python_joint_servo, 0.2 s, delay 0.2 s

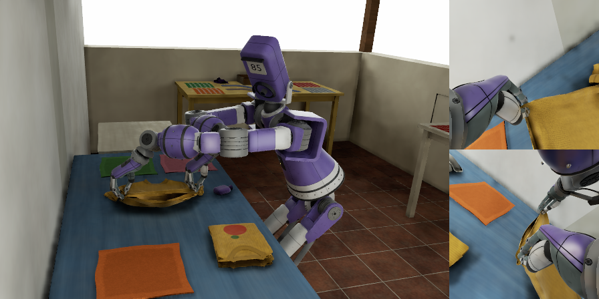R joints 115 -2 -85 102 51 -100 95, 442 154 930, -5 0 -100, 100 6 -5, 0, tips 16 50 120, 23 55 125, 4 56 124, -13 52 121. L joints 128 29 -104 67 74 -55 47, 710 152 930, -1 0 -100, -100 0 1, 0, tips 17 -46 121, 23 -59 125, 4 -55 124, -12 -53 122. Torso joints 369. Base. Camera 746 1501 1560, -27 -91 -32, -96 27 5
right.servo_j([2.002, -0.034, -1.485, 1.777, 0.891, -1.753, 1.654])
right.gripper.move(0.000)
right.move_thumb(0.016, 0.050, 0.120)
right.move_index(0.023, 0.055, 0.125)
right.move_middle(0.004, 0.056, 0.124)
right.move_ring(-0.013, 0.052, 0.121)
left.servo_j([2.228, 0.500, -1.818, 1.174, 1.289, -0.960, 0.817])
left.gripper.move(0.000)
left.move_thumb(0.017, -0.046, 0.121)
left.move_index(0.023, -0.059, 0.125)
left.move_middle(0.004, -0.055, 0.124)
left.move_ring(-0.012, -0.053, 0.122)
torso.move(0.369)
base.move(0.000, 0.000, 0.000)

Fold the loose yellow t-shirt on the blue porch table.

right.servo_j([2.019, -0.139, -1.577, 1.669, 0.871, -1.666, 1.683])
right.move_thumb(0.018, 0.064, 0.113)
right.move_index(0.020, 0.041, 0.119)
right.move_middle(0.004, 0.050, 0.122)
left.servo_j([2.191, 0.578, -1.829, 1.194, 1.273, -0.895, 0.782])
left.move_thumb(0.018, -0.062, 0.113)
left.move_index(0.020, -0.042, 0.119)
left.move_middle(0.005, -0.050, 0.122)
torso.move(0.371)
